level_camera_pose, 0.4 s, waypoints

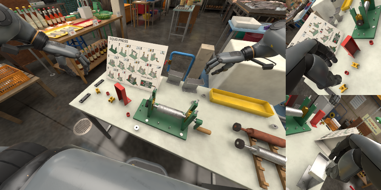R 383 328 443, -28 95 17, -94 -30 14, 21, tips 17 28 123, 25 66 124, 6 66 124, -13 40 67. L -291 268 360, 0 100 0, -90 0 -43, 32, tips 16 -22 123, 26 -71 125, 6 -71 125, -15 -71 121. Base. Head 14 50. Camera 1308, 0 77 64, 100 0 0
R596582361472595517406470514021t500500500i500500500m500500500r500500500 L427567340500600500410500457032t500500500i500500500m500500500r500500500 B500500500 E500500

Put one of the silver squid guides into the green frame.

R595600360472594518406469513022 L427567340500600500410500457033i500499500
